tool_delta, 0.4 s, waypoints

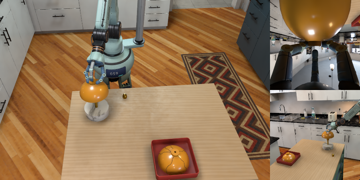R -213 858 946, -14 53 -83, 81 -42 -41, 27, tips 0 -27 146, 24 14 146, -8 5 140. Base. Camera 1115, 1 70 72, 100 -1 0

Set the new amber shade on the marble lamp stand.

R507496506500500500485t499513495i488484493m500499500 B500500500
